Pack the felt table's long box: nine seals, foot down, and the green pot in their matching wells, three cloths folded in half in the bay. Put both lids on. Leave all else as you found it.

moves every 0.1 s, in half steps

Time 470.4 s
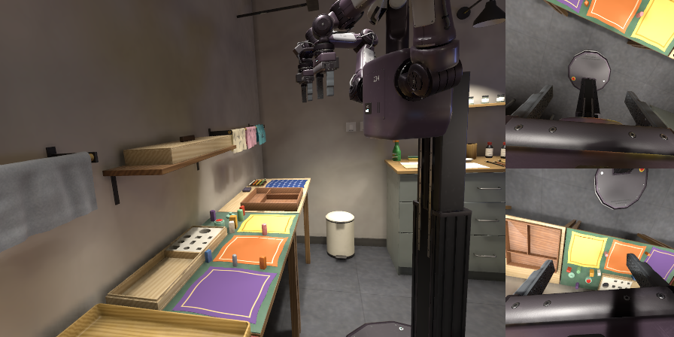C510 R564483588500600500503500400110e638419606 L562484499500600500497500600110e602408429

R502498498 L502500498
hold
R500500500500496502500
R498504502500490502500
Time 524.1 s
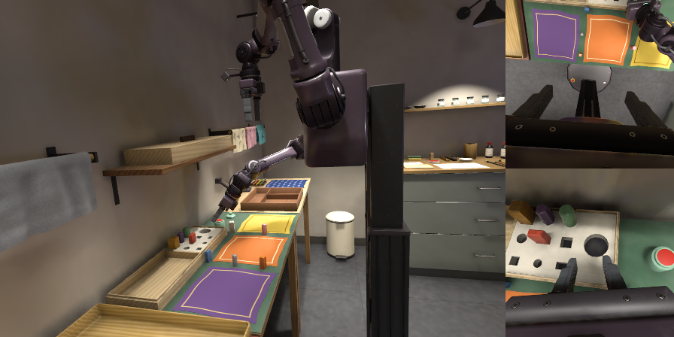C510 R450605561436576504506500600038e556537602 L501499501500600500527500596110e518423422

R565510569502486500500
R561512565500486500500
R556518558500488500500
R538526538500492500500
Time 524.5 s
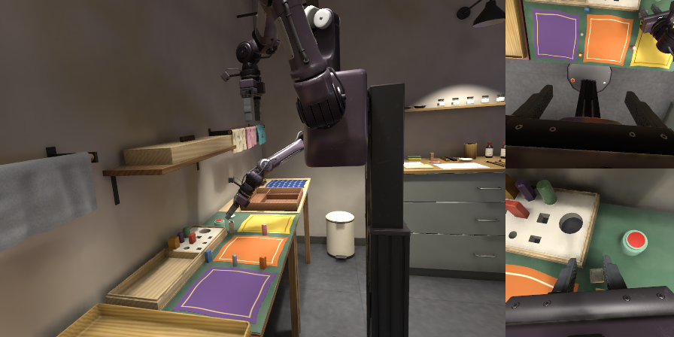C510 R463609575436577498497500600038e570527610 L501499501500600500527500596110e518423422

R520534518
R508534505
R502528498
R500524498
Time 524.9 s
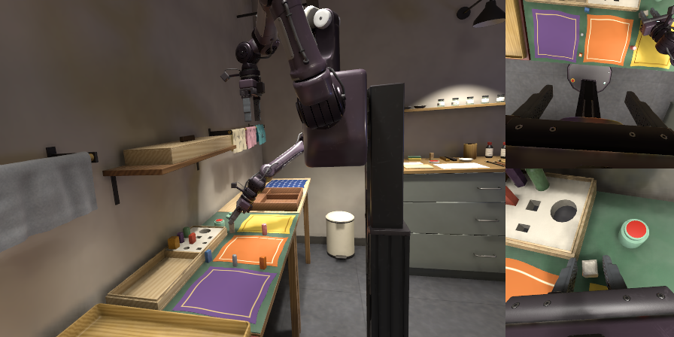C510 R464616576436577498496500600038e571528610 L500499501500600500527500596110e518423422

R502520500
R502510498
hold
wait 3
R500498496
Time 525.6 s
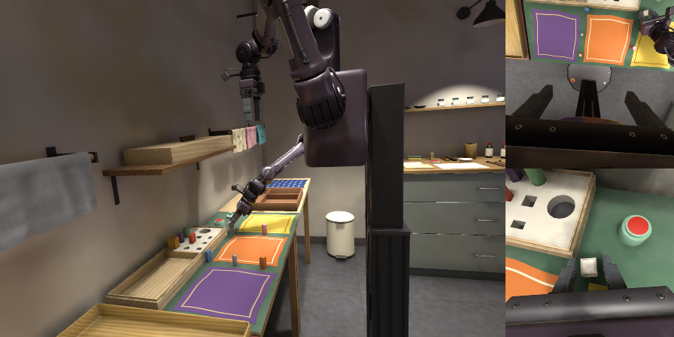C510 R464618576436577498496500600038e570530609 L501499501500600500527500596110e518423422

hold
hold
R500498498
hold
hold
R502498498500500500462
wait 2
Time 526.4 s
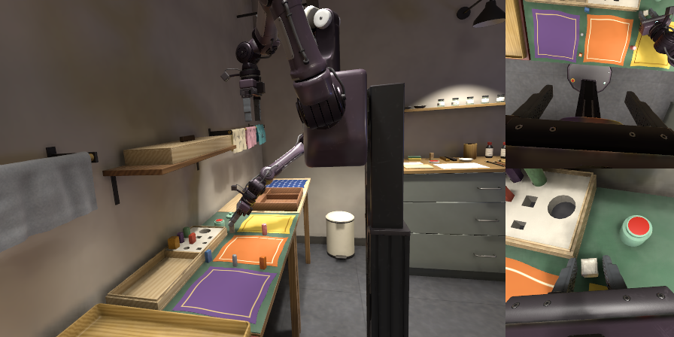C510 R464618576436577498496500600038e570530609 L501499501500600500527500596110e518423422

hold
hold
hold
hold
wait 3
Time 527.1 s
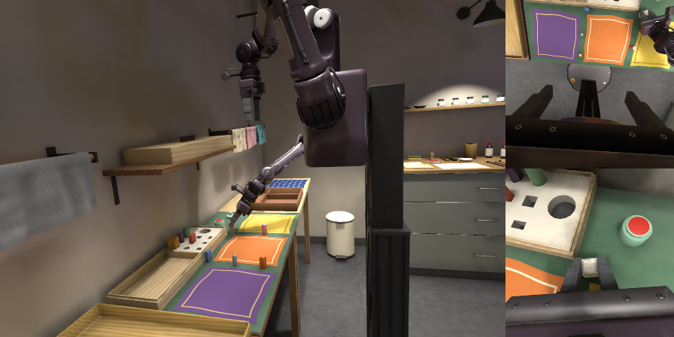C510 R464618576436577498496500600023e570530609 L501499501500600500527500596110e518423422

R500486498
R500472498
R500452498
R499440494500502500500
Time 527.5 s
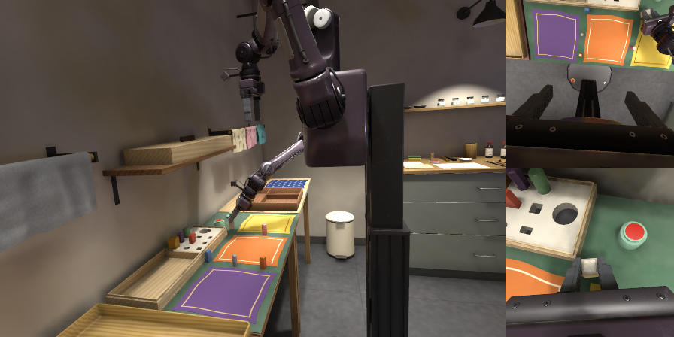C510 R464611576436577498497500600023e571527610 L500499501500600500527500596110e518423422

R480440484500508500500
R459452466500512500500
R443472452500514500500
R431490444500516500500
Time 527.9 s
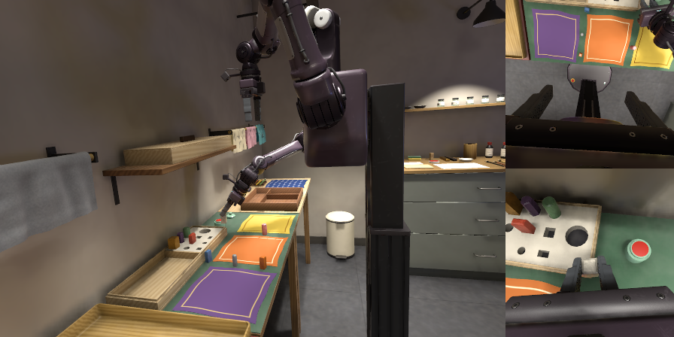C510 R454603568436577503506500600023e565530608 L501499501500600500527500596110e518423422

R428496442502518500500
R430496442502518500500
R434498443500518502500
R438500443500518502500
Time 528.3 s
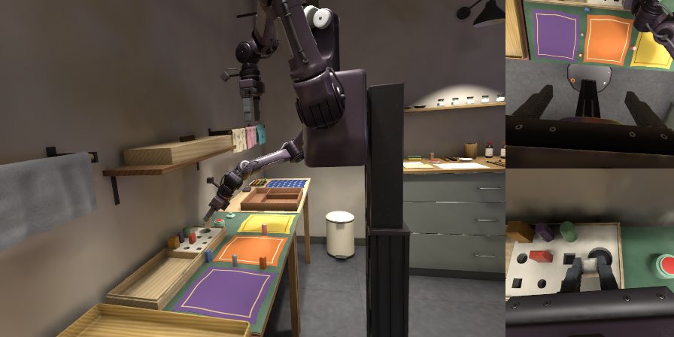C510 R438603556437577512519500598023e549540597 L500499501500600500527500596110e518423422

R447502448500514500500
R460506456500510500500
R475510469
R488516483500504500500
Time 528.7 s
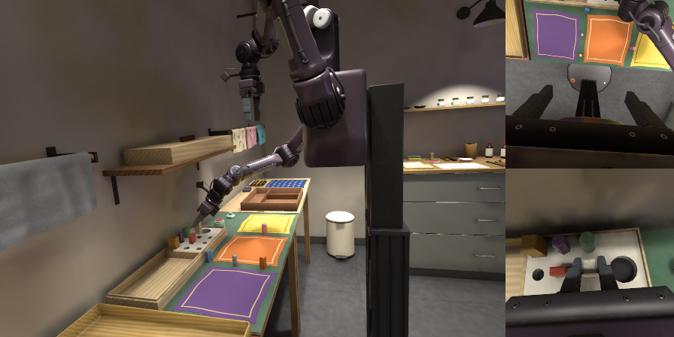C510 R430605548438577517526500597023e538543586 L500499501500600500527500596110e518423422

R497516494
R502514498
R502508500
hold
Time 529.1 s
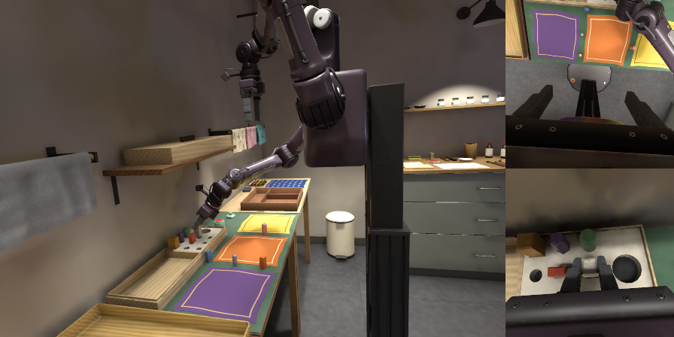C510 R430608548438577517527500596023e537543585 L501499501500600500527500596110e518423422

hold
hold
R502498498502498502500
R502500498
R502504498
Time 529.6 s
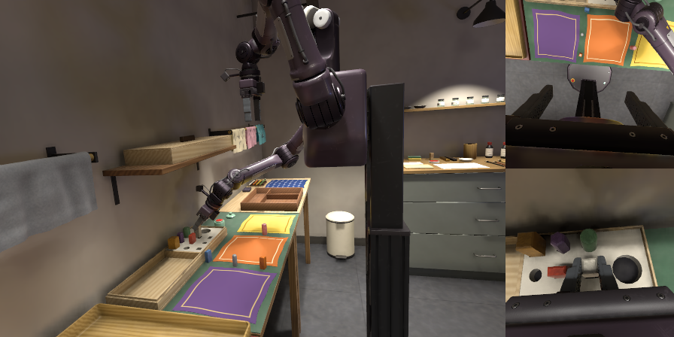C510 R430609548438576517526500597023e537543585 L500499501500600500527500596110e518423422

R502506498
R502508498
R502510498
R502512498
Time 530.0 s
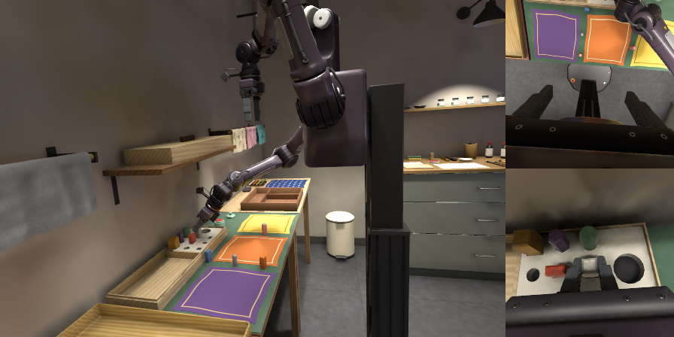C510 R430611548438576517526500597023e537543585 L500499501500600500527500596110e518423422

R502512498
R502510500
R502506500
R502504498
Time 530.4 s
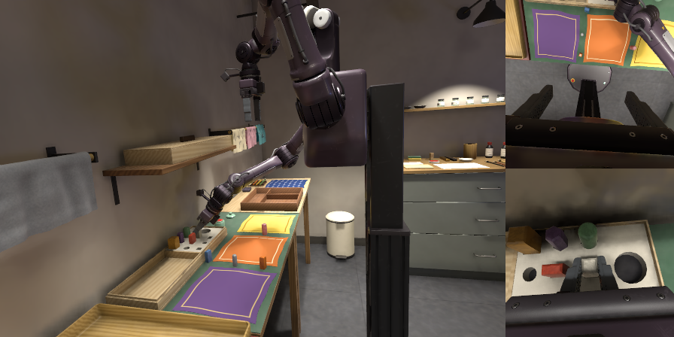C510 R430614548438576517526500597023e537544584 L500499501500600500527500596110e518423422

R502500498
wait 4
R504498500
hold
R502498500
hold
hold
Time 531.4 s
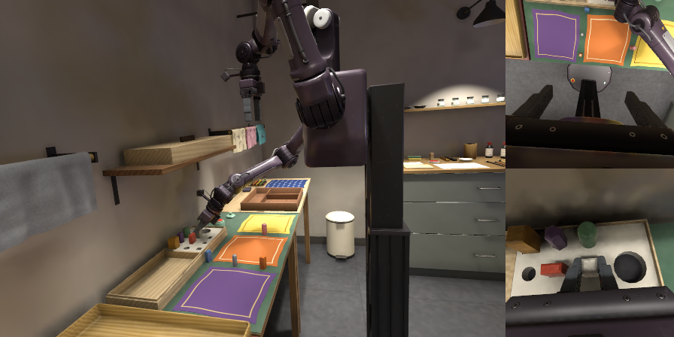C510 R430614548438576517526500597023e537544584 L500499501500600500527500596110e518423422

R502498498500500500512
hold
hold
hold
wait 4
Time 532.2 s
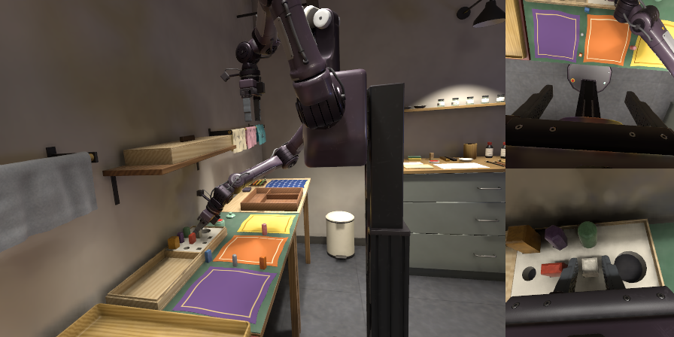C510 R430614548438576517526500597035e537544584 L500499501500600500527500596110e518423422

R502486500
R504472498
R510454499
R520444500
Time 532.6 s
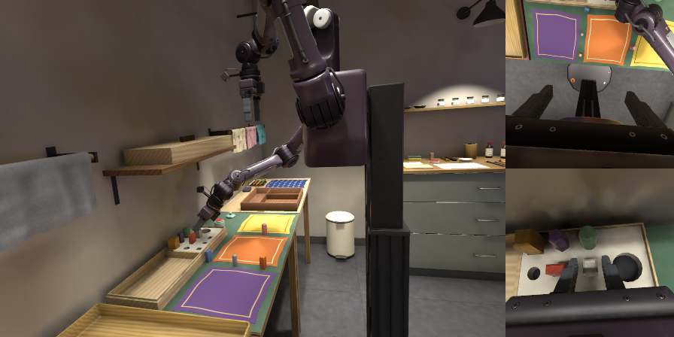C510 R431608548438576517526500597035e538543586 L500499501500600500527500596110e518423422

R549460509500496500500e541500532
R578484518500492500500
R592498524500490500500
R594502522500490500500
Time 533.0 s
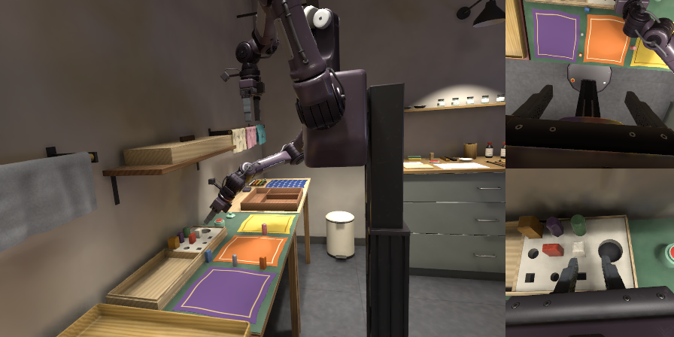C510 R445603551437576514521500598035e550541596 L501499501500600500527500596110e518423421

R594504520500490500500
R592504520500490500500
R594506520500490498500
R595508518500490498500
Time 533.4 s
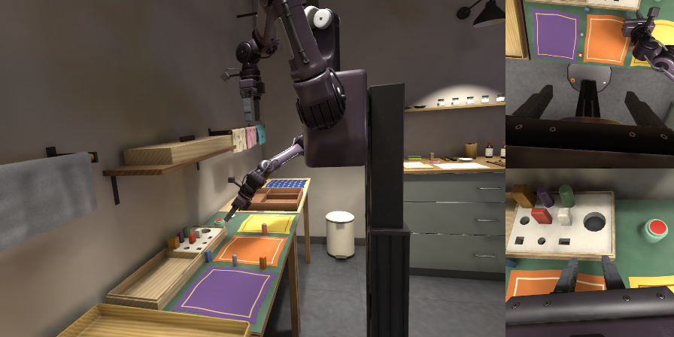C510 R466604556436577509514500599035e565532607 L501499501500600500527500596110e518423422

R593508516500490500500
R593510514500492500500
R593512512500492500500
R591514512500490500500
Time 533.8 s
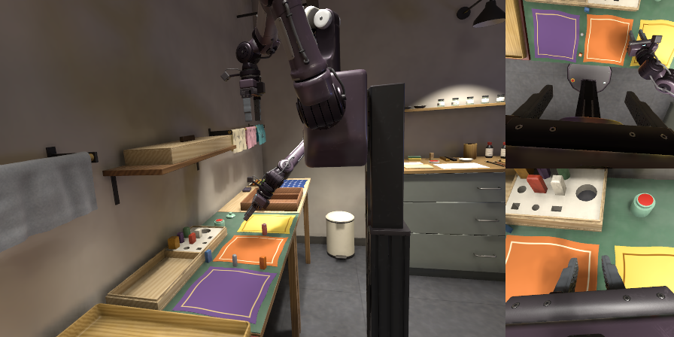C510 R486606560436577504507500600035e579522613 L501499501500600500527500596110e518423422

R585518511500490500500
R573522510500492502500
R548528505
R522536502502498500500
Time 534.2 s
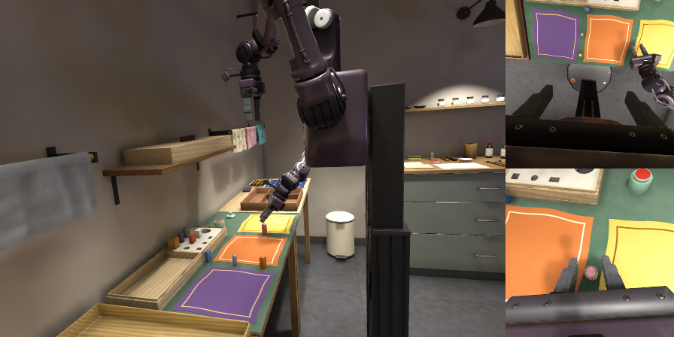C510 R502611562435576500501500600035e586516614 L501499501500600500527500596110e518423422

R506534499
R500528498
R500522496
R502518496
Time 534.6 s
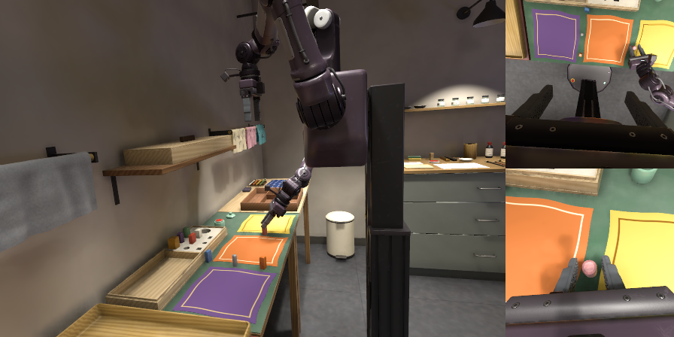C510 R502618562436577500500500600035e585520613 L500499501500600500527500596110e518423422

R502510498
hold
hold
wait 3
R500500498
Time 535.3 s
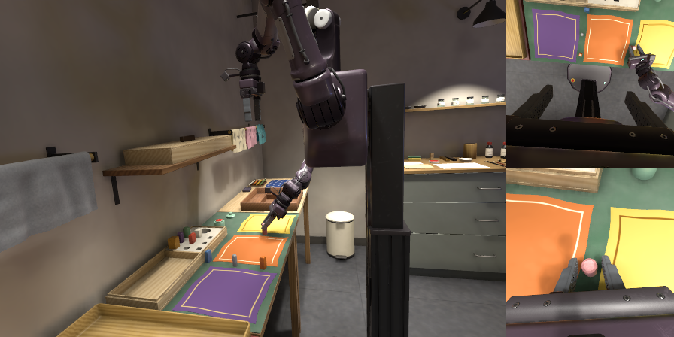C510 R502620562436577500501500600035e585521613 L501499501500600500527500596110e518423422

hold
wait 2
R500498498500500500465
hold
R502498498
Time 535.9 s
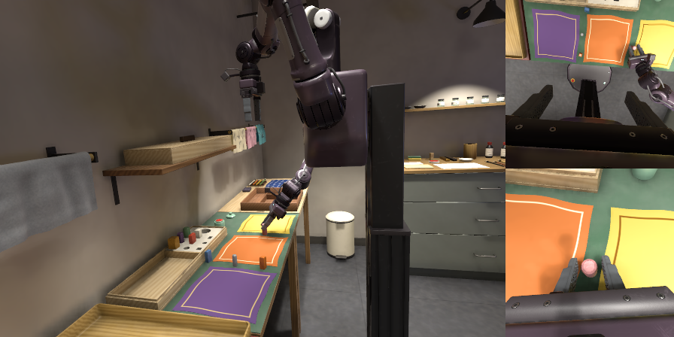C510 R502620562436577500501500600035e584521613 L501499501500600500527500596110e518423422

hold
hold
hold
hold
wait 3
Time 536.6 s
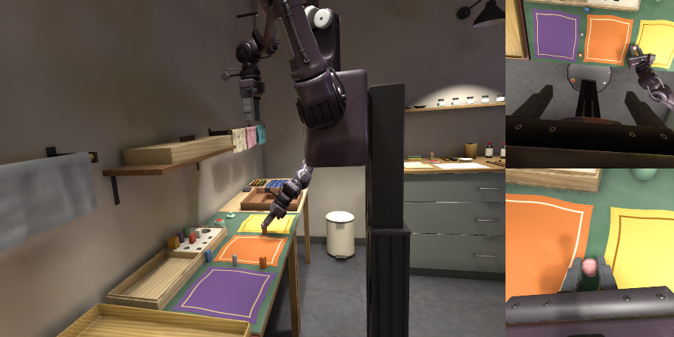C510 R502620562436577500501500600022e584521613 L501499501500600500527500596110e518423422

R500486496
R498472496
R496452496
R491440493
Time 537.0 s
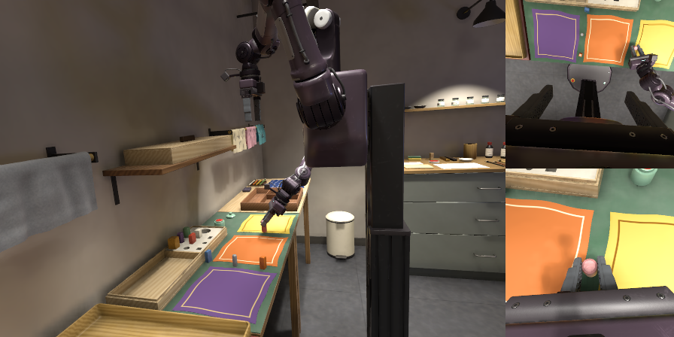C510 R502614562436577500501500600022e585518614 L501499501500600500527500596110e518423422

R466446478500504500500
R442462460500508500500
R427478450500508500500
R423490448500508500500
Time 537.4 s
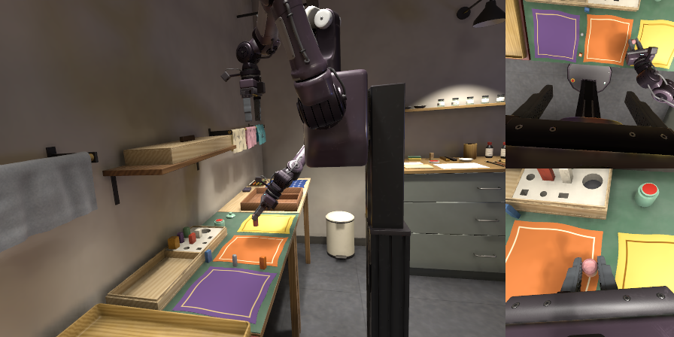C510 R490606555436577503505500600022e580523612 L501499501500600500527500596110e518423422

R423496446500510500500
R423494446500510500500
R423494446500508502500
R423494446500508502500
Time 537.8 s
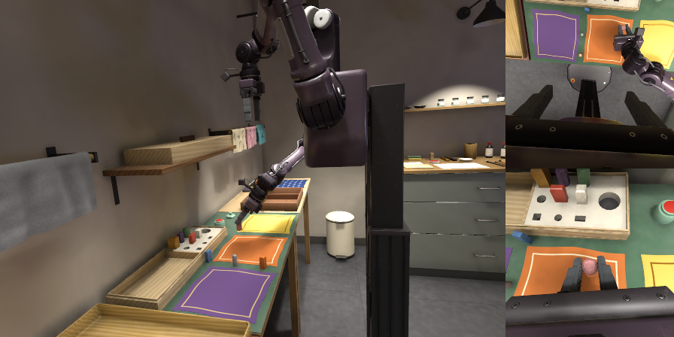C510 R473605543436577508512500599022e566538604 L500499501500600500527500596110e518423422

R423494446500510500500
R423494446500510500500
R423494446500508500500
R423494448500508500500
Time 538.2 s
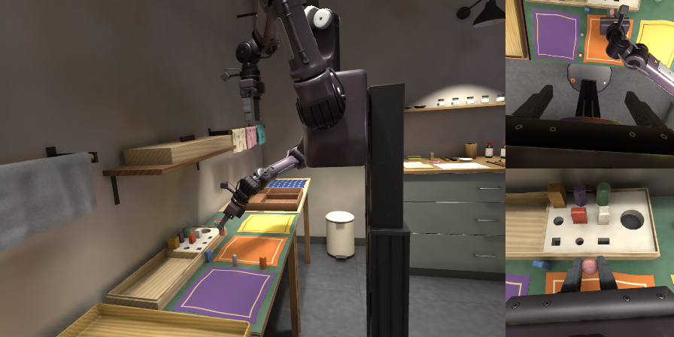C510 R455604532437577512519500598022e552548590 L500499501500600500527500596110e518423422

R423496448500510500500
R423496450500510500500
R420498461500506502500
R418502477500504502500
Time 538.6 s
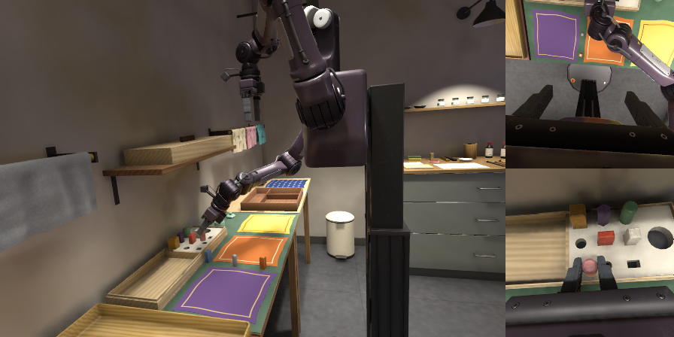C510 R437604522438577516525500597022e537550574 L500499501500600500527500596110e518423422

R426506494
R439508504
R461512508
R481516506
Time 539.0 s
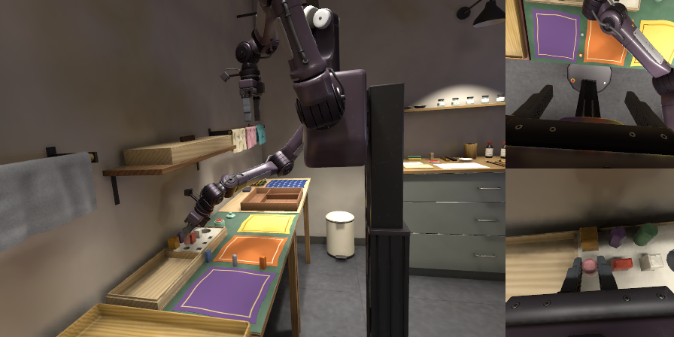C510 R424606521438577517527500596022e529548566 L500499501500600500527500596110e518423422

R494518503
R500514502
R502508502
R502502500
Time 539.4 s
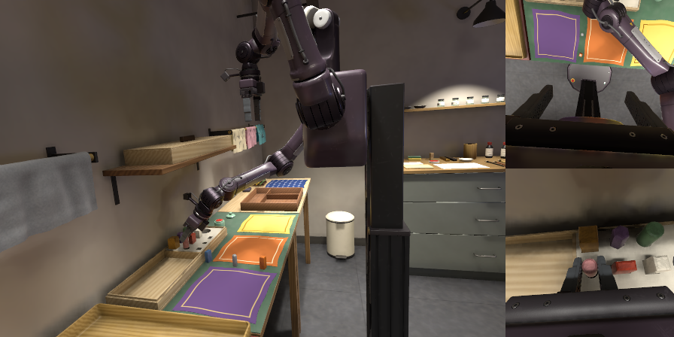C510 R422610522438577517526500596022e528548565 L500499501500600500527500596110e518423422

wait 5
R504498500
hold
hold
hold
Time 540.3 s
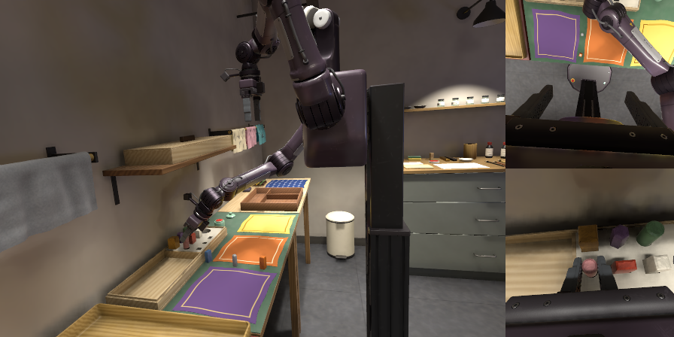C510 R423610522438577517526500596022e528548565 L500499501500600500527500596110e518423422

Re501504492
R502500502
R502504500
R502506500
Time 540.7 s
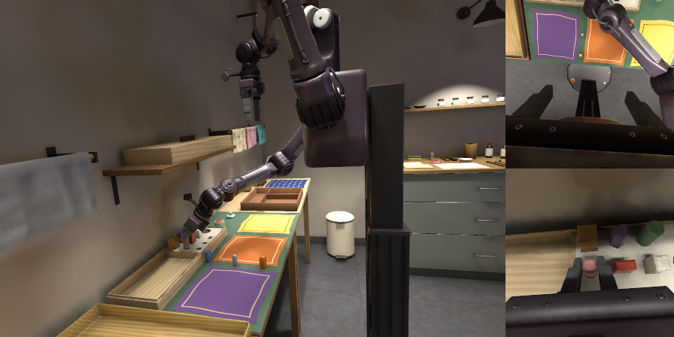C510 R423611522438577517526500597022e529549565 L500499501500600500527500596110e518423422

R502508500
R502512500
R502512500
R502510498
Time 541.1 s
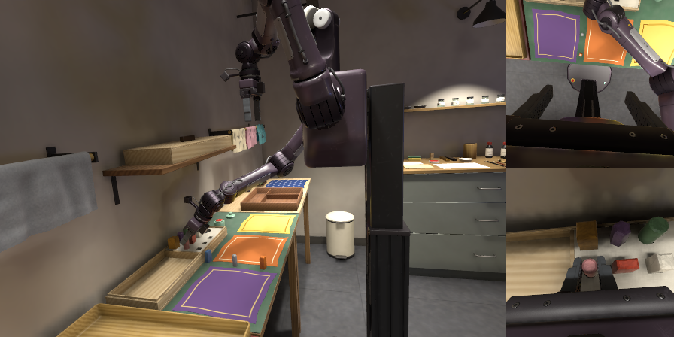C510 R423613522438577517526500596022e528549564 L500499501500600500527500596110e518423422

R502510498
R502508500
hold
hold
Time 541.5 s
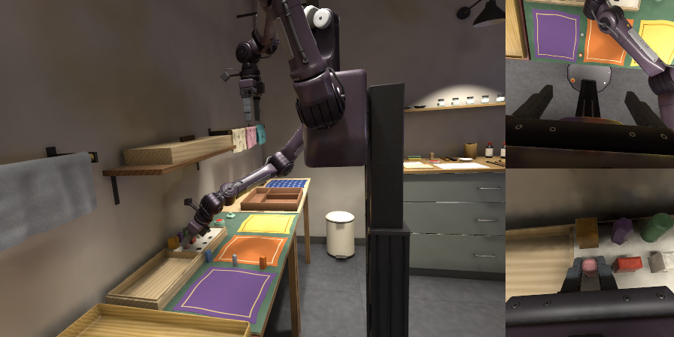C510 R423615522438577517526500597022e528549563 L500499501500600500527500596110e518423422

hold
R502498500500500500513
hold
hold
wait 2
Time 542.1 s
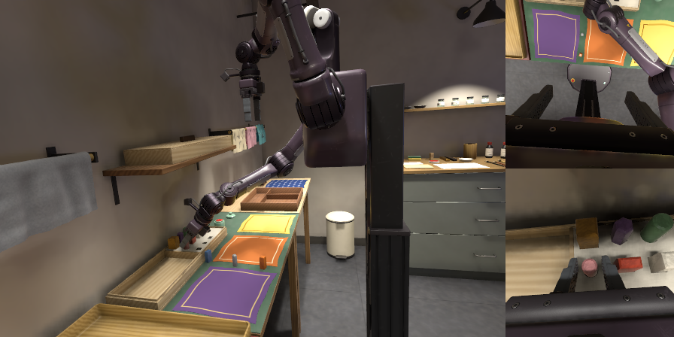C510 R423615522438577517526500597035e528549563 L500499501500600500527500596110e518423422

hold
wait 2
R504488500
R506476501
R508462499
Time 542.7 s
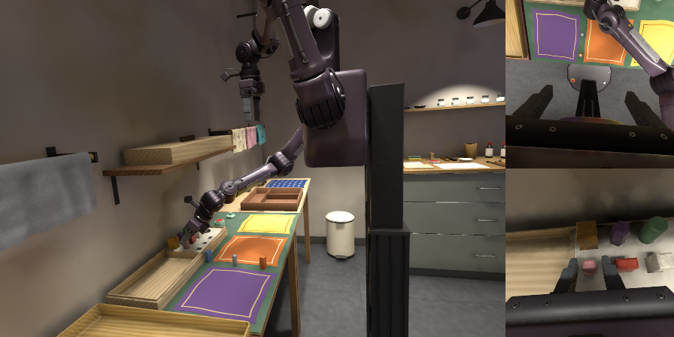C510 R423612522438577517526500596035e528549564 L500499501500600500527500596110e518423422

R515454494500502500500
R536468480500506500500
R558490466500512500500
R569504457502514500500
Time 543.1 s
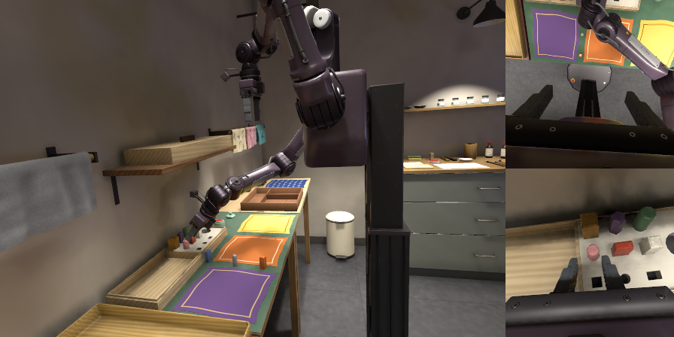C510 R432607517439577520532500595035e531550566 L500499501500600500527500596110e518423422

R569508457502514500500
R562510464500512500500
R552508469500510500500
R539506478500508500500
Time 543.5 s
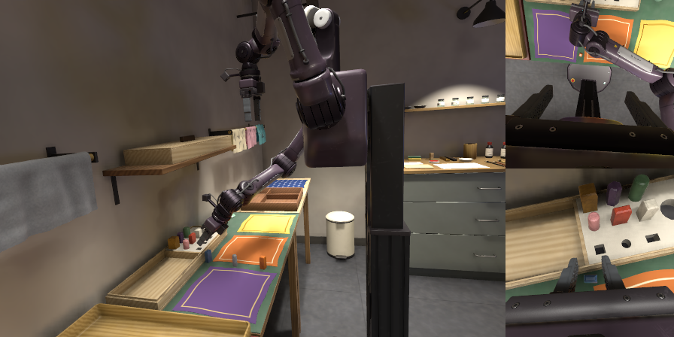C510 R444609509441576526540500592035e532551566 L500499501500600500527500596110e518423422

R526504487
R513502493500502500500
hold
hold
R502498500
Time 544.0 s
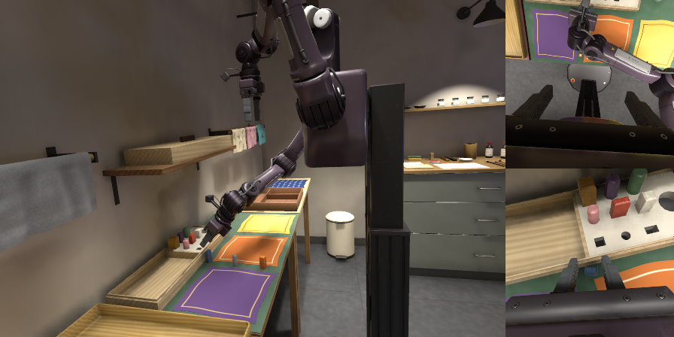C510 R447610508441576527541500591035e531551565 L500499501500600500527500596110e518423422

hold
R504506500500504500500
R506516499500506500500
R506528499500506500500
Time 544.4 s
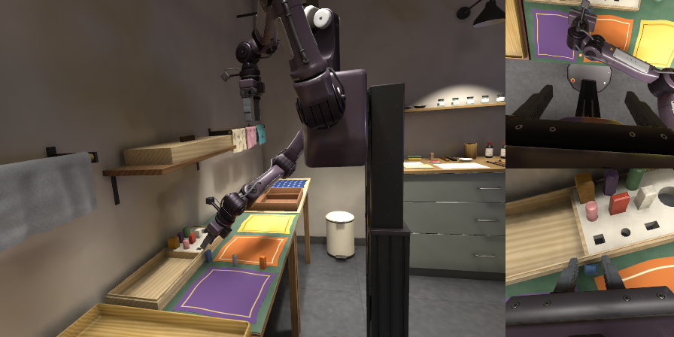C510 R447612508442576528544500590035e531551564 L500499501500600500527500596110e518423422

R504532500
R502528500500502500500
R502520500
R504516498
